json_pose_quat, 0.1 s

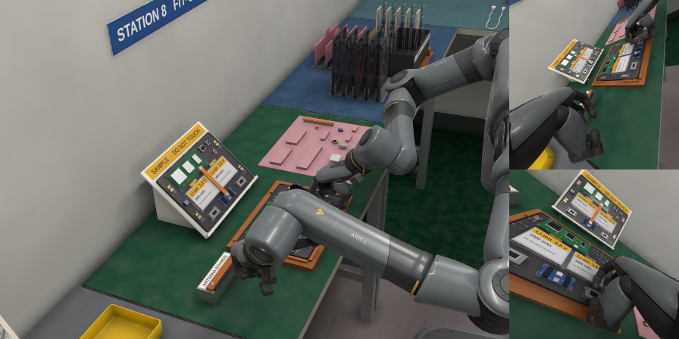R 453 62 14, 2 0 -100, 96 -26 2, 4, tips 17 31 106, 25 60 108, 6 45 63, -14 43 57. L 499 428 77, 0 -1 -100, -70 71 -1, 9, tips 17 -28 107, 26 -64 109, 6 -44 74, -13 -40 66. Base. Camera 184 1219 869, 31 -79 -53, -94 -34 -5
{"right": {"position": [0.453, 0.062, 0.014], "rotation": [0.005, 0.795, 0.606, 0.010], "gripper": 0.004, "thumb": [0.017, 0.031, 0.106], "index": [0.025, 0.060, 0.108], "middle": [0.006, 0.045, 0.063], "ring": [-0.014, 0.043, 0.057]}, "left": {"position": [0.499, 0.428, 0.077], "rotation": [0.001, 0.378, -0.926, 0.003], "gripper": 0.009, "thumb": [0.017, -0.028, 0.107], "index": [0.026, -0.064, 0.109], "middle": [0.006, -0.044, 0.074], "ring": [-0.013, -0.040, 0.066]}, "base": [0.000, 0.000, 0.000]}

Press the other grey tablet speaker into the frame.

{"right": {"position": [0.451, 0.061, 0.001], "rotation": [0.004, 0.795, 0.607, 0.001], "gripper": 0.000, "thumb": [0.019, 0.044, 0.101], "index": [0.024, 0.047, 0.102], "ring": [-0.013, 0.043, 0.057]}, "left": {"position": [0.501, 0.428, 0.076], "rotation": [0.002, 0.378, -0.926, 0.003], "gripper": 0.010, "middle": [0.006, -0.044, 0.075]}, "base": [0.000, 0.000, 0.001]}
